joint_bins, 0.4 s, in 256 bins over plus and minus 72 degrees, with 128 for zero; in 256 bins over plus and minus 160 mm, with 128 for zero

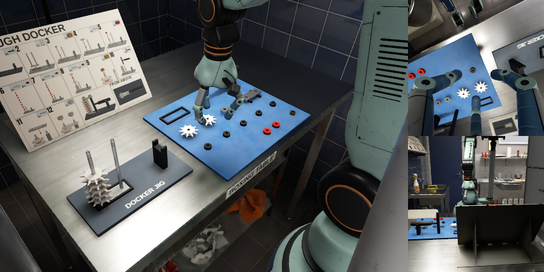R joints 11 -1 122 3 52 -44, 345 -66 162, 0 1 -100, 85 52 1, 58, tips 0 -37 147, 32 19 147, -32 19 147. Torso joints 283. Base. Camera -13 423 598, 47 -60 -65, -76 -64 4

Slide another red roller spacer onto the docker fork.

161 137 131 134 117 91 106 128 128 128 128 128 128 128 128 128 128 128 128 128
